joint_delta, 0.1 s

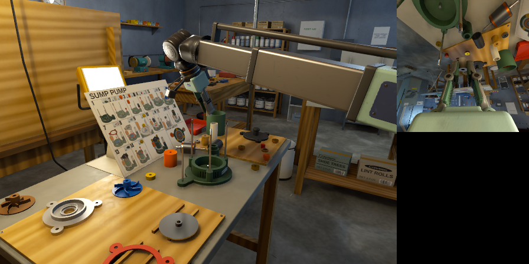R joints 11 98 197 144 -29 -104 -82, 782 -256 203, -20 -44 -88, 91 -42 0, 16. Torso joints 666. Base. Camera 372 487 406, 49 -81 -32, -86 -52 2

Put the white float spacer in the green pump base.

R448507491491500486500484 B500500500
